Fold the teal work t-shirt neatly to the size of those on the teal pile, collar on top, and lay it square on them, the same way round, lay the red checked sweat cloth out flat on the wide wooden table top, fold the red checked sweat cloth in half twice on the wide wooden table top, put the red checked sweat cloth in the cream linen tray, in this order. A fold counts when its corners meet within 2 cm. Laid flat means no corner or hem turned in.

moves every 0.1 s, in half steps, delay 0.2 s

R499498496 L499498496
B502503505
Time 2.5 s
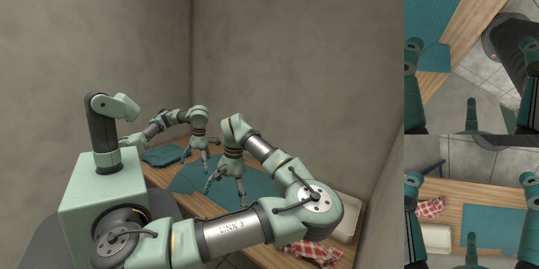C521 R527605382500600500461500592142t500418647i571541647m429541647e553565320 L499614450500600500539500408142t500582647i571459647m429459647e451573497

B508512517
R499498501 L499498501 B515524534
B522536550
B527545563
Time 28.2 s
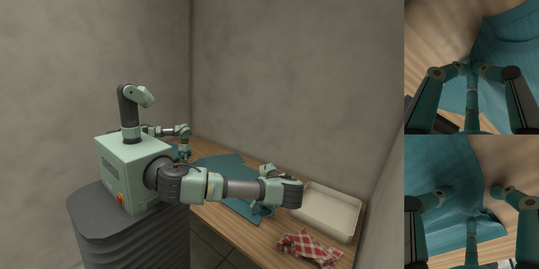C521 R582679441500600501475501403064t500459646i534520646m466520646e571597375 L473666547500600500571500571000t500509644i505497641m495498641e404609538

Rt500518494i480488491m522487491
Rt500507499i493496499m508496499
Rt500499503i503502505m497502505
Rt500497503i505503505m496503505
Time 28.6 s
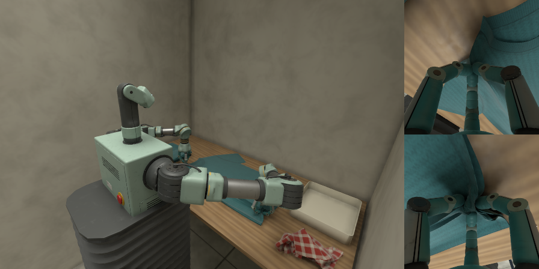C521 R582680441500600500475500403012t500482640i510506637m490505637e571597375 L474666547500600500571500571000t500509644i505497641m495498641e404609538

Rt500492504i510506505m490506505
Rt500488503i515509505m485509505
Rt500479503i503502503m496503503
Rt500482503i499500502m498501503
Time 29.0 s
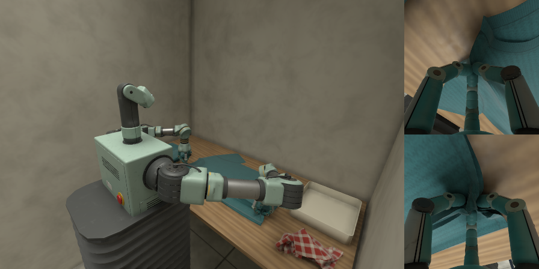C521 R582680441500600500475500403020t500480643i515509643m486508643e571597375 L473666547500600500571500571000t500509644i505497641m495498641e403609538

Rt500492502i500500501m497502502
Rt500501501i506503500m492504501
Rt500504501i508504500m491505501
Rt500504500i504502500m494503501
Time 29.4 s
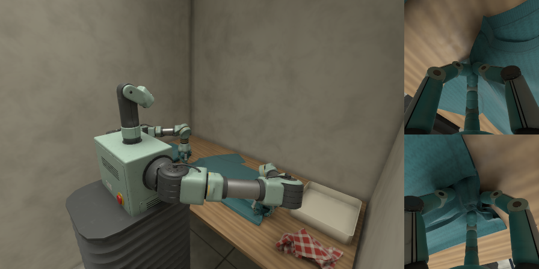C521 R582679441500600501475501403039t500464646i520512647m481511645e571597375 L473666547500600500571500571000t500509644i505497641m495498641e404609538

Rt500499500i499499500m499501501
Rt500503499i492496498m505497499
Rt500507498i487493496m510494497
Rt500512497i485491494m514492495
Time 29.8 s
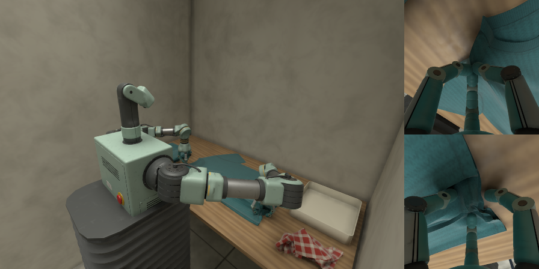C521 R582679442500600501475501403044t500467646i526515647m476514645e571597375 L473666547500600500571500571000t500509644i505497641m495498641e404609538

Rt500509498i490494496m510494497
Rt500507498i492495497m508495497
Rt500502500i498499500m502499500
Rt500500501i501501502m499501502
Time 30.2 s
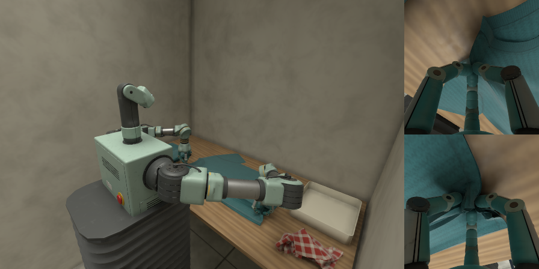C521 R582679442500600501475501403017t500477643i511506642m488507642e571597375 L474666547500600500571500571000t500509644i505497641m495498641e404609538

Rt500498502i503502503m497502503
Rt500497503i504503503m497503503
Rm497502502
hold
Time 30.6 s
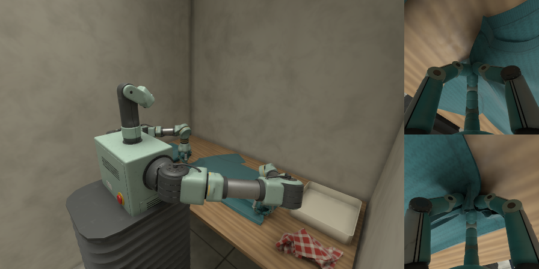C521 R582679441500600501475501403017t500478644i512507644m488506643e571597375 L473666547500600500571500571000t500509644i505497641m495498641e403609538

Ri501501501m498502502
Rm498501502
Ri502501501m496502502
Rt500497502i505503501m493504502
Ri507504501m491505502
Rt500496502m491505502
Rt500495502m492505502
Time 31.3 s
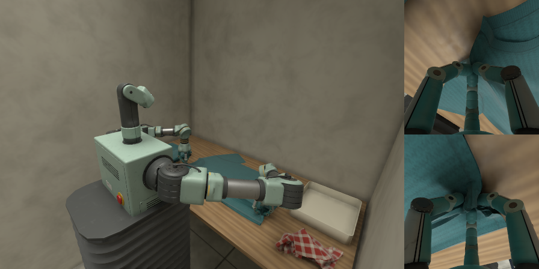C521 R582679441500600501475501403022t500478645i516510646m486508645e571597375 L473666547500600500571500571000t500509644i505497641m495498641e404609538

Rt500497501i500499500m497502501
Rt500501500i495497498m503498500
Rt500506498i489494496m509495497
Rt500510496i485492493m514492494
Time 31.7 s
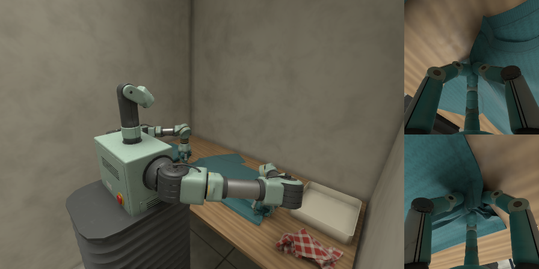C521 R582679441500600501475501403029t500478645i521512646m481511645e571597375 L473666547500600500571500571000t500509644i505497641m495498641e404609538

Rt500511496i486492493m514492493
Rt500512495i486492492m514492492
Rt500512495i485492491m515492491
Rt500513494i483492490m518491489
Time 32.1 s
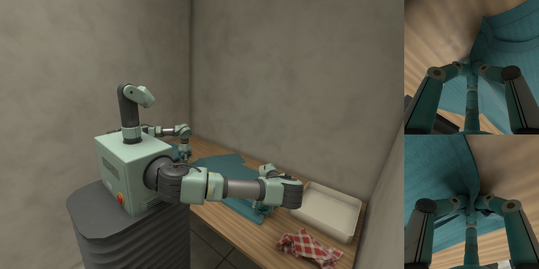C521 R582680442500600500475500403008t500486643i509505642m490505642e571597375 L474666547500600500571500571000t500509644i505497641m495498641e404609538

Rt500515492i480491487m520489486
Rt500518490i478489484m523488483
Ri477489483m524488482
Rt500518489m524487482
Ri477488482
Rt500519489
hold
hold
Ri476488482m524487481
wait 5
R497496497 L499494499
R497490497 L499492499
R499482496m525487481 L499488499
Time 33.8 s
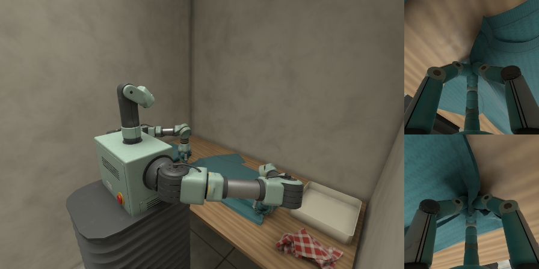C521 R582679441500600500475500403004t500488643i508503642m492504642e571597375 L473666547500600500571500571000t500509644i505497641m495498641e403609538

R499474496 L497486497
R497466497i476488481 L497482497
R496458498t500520488 L497478497
R494454497 L497476497
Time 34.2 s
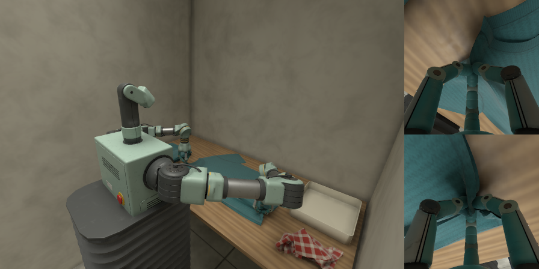C521 R582678441500600500475500403004t500488643i508503642m492504642e571596374 L474665547500600500571500571000t500509644i505497641m495498641e403608538

R497448497 L497474497
R496448496m525486480 L497472497
R496446496 L497472497
R496446496 L497472497
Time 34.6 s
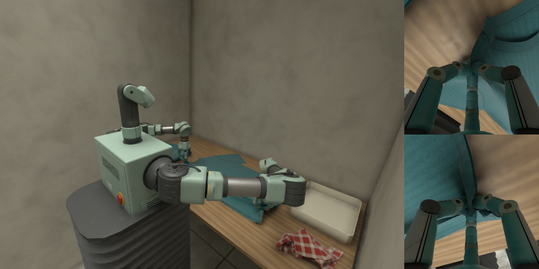C521 R581671441500600500475500403004t500489643i508503642m492504643e572592373 L473662547500600500571500571000t500509644i505497641m495498641e403606538

R496446496 L497474497
R496450496 L499474499
R497454497 L497476497
R497460497 L499478499
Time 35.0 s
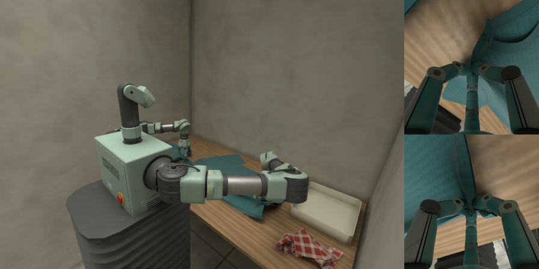C521 R581662440500600500475500403004t500489643i508503642m492504643e572588372 L473657547500600500571500571000t500509644i505497641m495498641e403604539

R497464497 L499480499
R497472497 L499484499
R497478497 L497488497
R497486497
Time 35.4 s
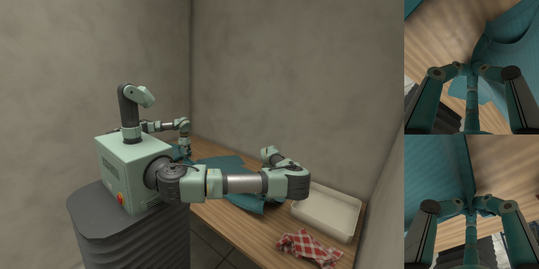C521 R581655440500600500475500403004t500489643i508503642m492504643e572584371 L473654547500600500571500571000t500509644i505497641m495498641e403602539

hold
hold
hold
hold
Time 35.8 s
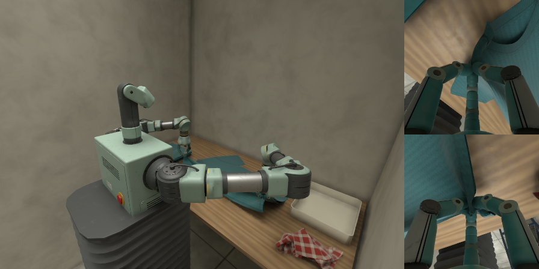C521 R580653440500600500475500403004t500489643i508503642m492504643e572583370 L473653546500600500571500571000t500509644i505497641m495499641e403601539

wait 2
R499490499 L499490499
R497482497 L497482497501498499500
R496470496501500499500 L496470496
R494462494503500497500 L494462494503500497500
R494450494 L494450494503500497500
R493442493504500496500 L493442493504500496500
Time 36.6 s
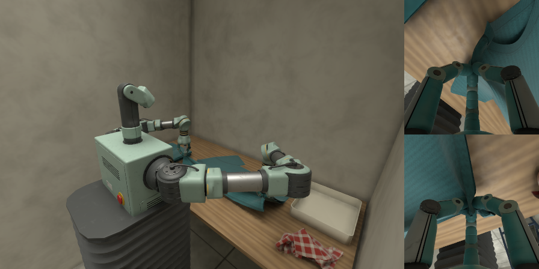C521 R580651440500600500475500403004t500489643i508503642m492504643e572582370 L473651546500600500570500571000t500509644i505497641m495499641e403600539

R493434493 L492434494504500496500
R493432490504500496500 L490432493504500496500
R493430490504500496500 L492430491504500496500
R493428490504500496500 L492430491504500496500
